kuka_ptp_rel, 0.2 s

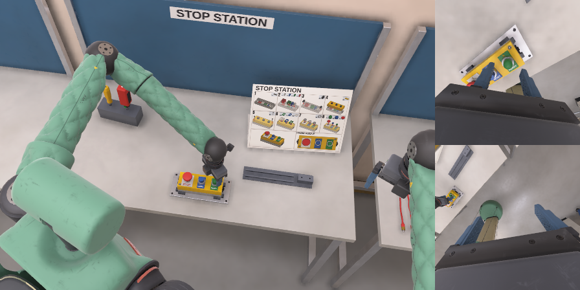R joints 129 75 -97 107 -71 116 -145, 604 -532 648, 0 0 -100, 0 -100 0, 110. L joints 94 28 -117 116 -99 65 -112, 617 12 117, 0 -1 -100, -36 -93 0, 55. Torso joints 837. Base. Camera 1 -429 1525, 45 31 -84, 59 -80 2

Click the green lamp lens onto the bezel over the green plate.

R: PTP_REL {A1 0.02, A2 -0.03, A3 -0.01, A4 -0.05, A5 0.01, A6 0.02, A7 -0.02}
L: PTP_REL {A1 2.22, A2 0.72, A3 1.53, A4 1.42, A5 2.56, A6 1.80, A7 -0.37}
L: GRIP(59.8)
